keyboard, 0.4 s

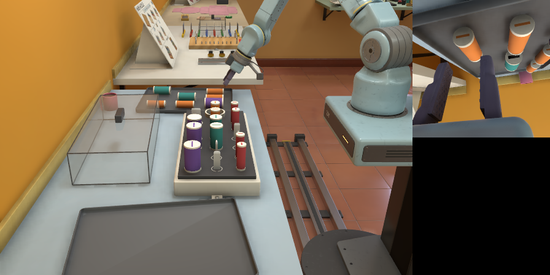R 72 450 1421, -51 86 2, -4 0 -100, 34. Base. Camera 514, 0 43 90, 100 0 0

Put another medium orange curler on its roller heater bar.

> a3 f7 w1 j1
